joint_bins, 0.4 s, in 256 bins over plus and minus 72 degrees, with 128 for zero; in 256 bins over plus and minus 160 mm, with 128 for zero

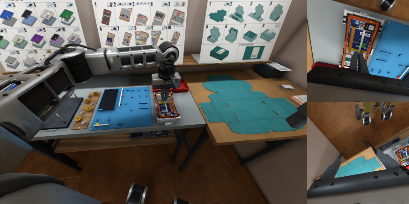R joints 122 69 -86 126 -60 109 -117, 295 -260 247, 0 0 -100, 0 100 0, 110. L joints 86 21 -87 81 -94 89 -100, 497 68 57, 1 -1 -100, -34 94 -2, 4. Torso joints 354. Base. Head 15 45. Camera 119 21 407, 68 18 -71, 26 -97 0

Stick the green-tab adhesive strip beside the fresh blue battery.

128 128 128 128 128 128 128 255 127 116 127 120 127 127 132 14 128 128 128 128 128 128
